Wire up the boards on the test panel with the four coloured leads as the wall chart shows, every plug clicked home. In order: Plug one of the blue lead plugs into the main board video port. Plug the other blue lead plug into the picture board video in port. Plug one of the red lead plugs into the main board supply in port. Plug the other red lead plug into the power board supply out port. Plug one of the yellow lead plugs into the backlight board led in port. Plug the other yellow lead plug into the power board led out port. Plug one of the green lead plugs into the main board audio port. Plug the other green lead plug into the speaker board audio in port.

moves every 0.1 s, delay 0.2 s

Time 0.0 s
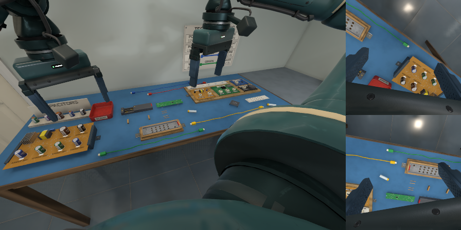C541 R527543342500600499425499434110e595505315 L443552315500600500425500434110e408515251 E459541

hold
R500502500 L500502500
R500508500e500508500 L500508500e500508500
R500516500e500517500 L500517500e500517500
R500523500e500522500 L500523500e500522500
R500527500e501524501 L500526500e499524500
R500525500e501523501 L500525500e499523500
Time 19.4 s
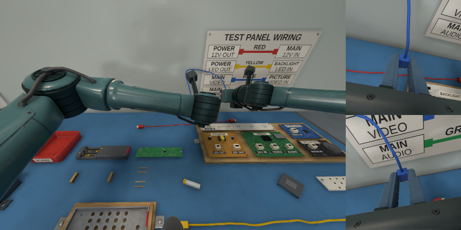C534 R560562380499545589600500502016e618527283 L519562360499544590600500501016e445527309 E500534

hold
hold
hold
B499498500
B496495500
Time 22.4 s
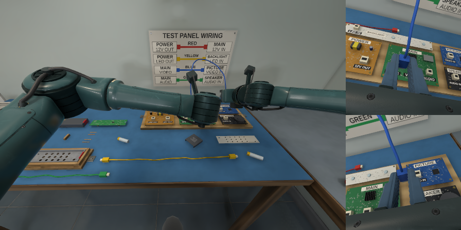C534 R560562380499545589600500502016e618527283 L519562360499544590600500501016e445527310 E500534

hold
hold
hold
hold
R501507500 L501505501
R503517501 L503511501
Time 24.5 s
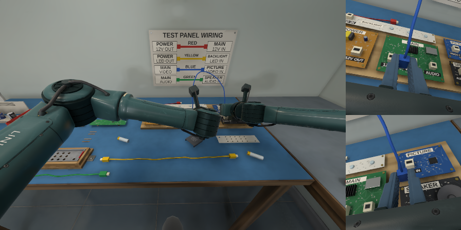C534 R565578384499545589600500501016e618534285 L522573362499543590600500501016e448534310 E500534

R506503524
R504505515e492499508
R501507508
R500508503
R500510500
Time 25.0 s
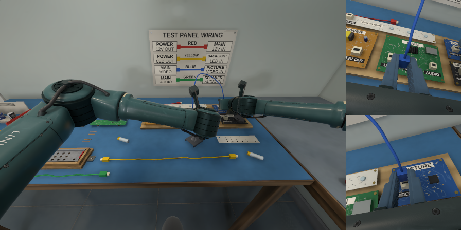C534 R567580397500544590600500500016e613535290 L522573362499543590600500501016e448534310 E500534

R500511499
R500512499
R500514499
R501514499
hold
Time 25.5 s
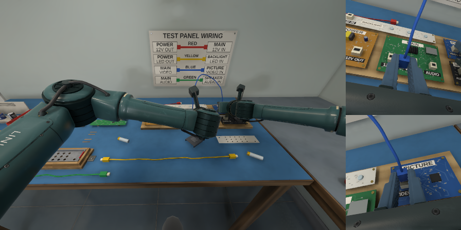C534 R567583397500542591600500501016e612538292 L522573362499543590600500501016e449534311 E500534

hold
hold
R501516499
R501518499
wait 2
R501517500
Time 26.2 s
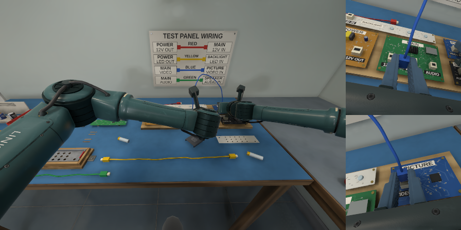C534 R567583397500541591600500500016e613539292 L522573362499543590600500501016e449534311 E500534

hold
hold
hold
R501506499
R501500499
R501499499
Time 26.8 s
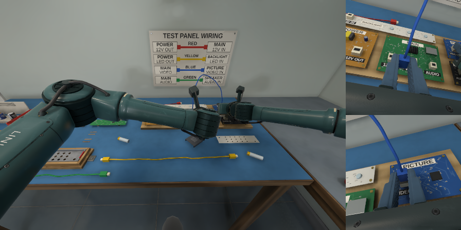C534 R567585397500542591600500501016e612540292 L522573362499543590600500501016e449534311 E500534

hold
hold
hold
R501499499500500500510
hold
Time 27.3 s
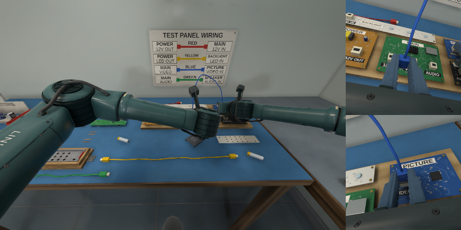C534 R567585397499544590600500501016e612538291 L522573362499543590600500501016e449534310 E500534

hold
hold
R500498497
R500495491
R502490483e510492489 L502501499
R505485475e515490483 L505503499
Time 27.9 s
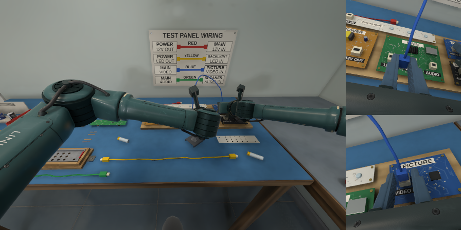C534 R567584396499544590600500501026e613538291 L522573362499543590600500501016e448534310 E500534

R513481475e519491477 L513507497
R524479481e520493474 L523513495
R528482488e516493477 L526515494
R523486494 L522512495501501500500
R514492498 L513508497
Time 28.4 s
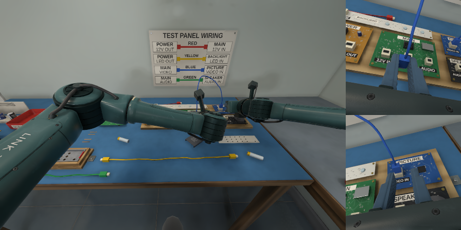C534 R573576385499544590600500501026e621534281 L527576361499544590600500501016e455536310 E500534

R506497500 L505503499
R502499500
hold
hold
hold
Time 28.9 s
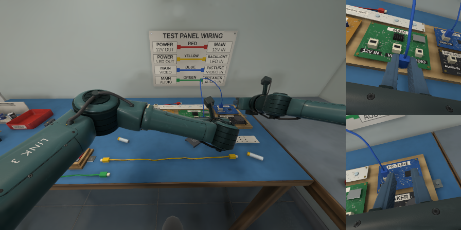C534 R580572384499544590600500501026e625533275 L534580359500543590600500500016e461539309 E500534

L498500510
L495500522500499500500
L493501530
L493501531
L494503525
L497505515
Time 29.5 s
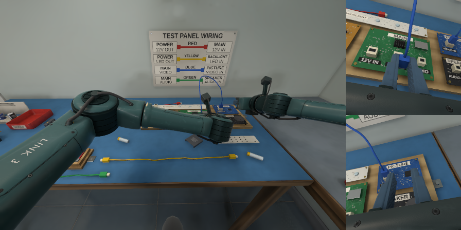C534 R580572384499544590600500501026e625533275 L532580367499543590600500502016e460540310 E500534

L499506507500500500500
L500508502
L500510500
L500512500
L500512500
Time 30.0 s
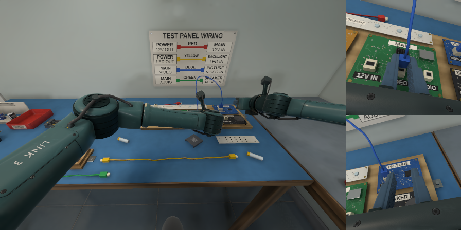C534 R580572384499544590600500501026e625533275 L530583375499543590600500502016e459542310 E500534

L500513499
hold
L500511500497500500500
hold
hold
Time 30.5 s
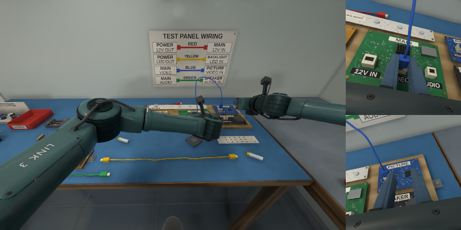C534 R580572384499544590600500501026e625533275 L530587375498541591600500502016e460544310 E500534

hold
hold
L500503499
L500500499
L500499499
hold
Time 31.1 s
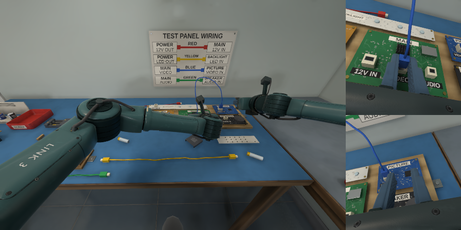C534 R580572384499544590600500501026e625533275 L530586375498542591600500502016e460544310 E500534

hold
L500499499500500500510
hold
hold
hold
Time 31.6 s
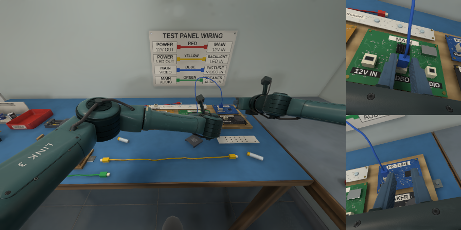C534 R580572384499544590600500501026e625533275 L530586375499543590600500501025e460544310 E500534

L500499498
L500496492
R500500499 L499492484
R499498498499500500500 L496487475499501501500e492485501
R497494493498498498500 L488482472498502502500
R493490486496496496500 L477480475496504504500
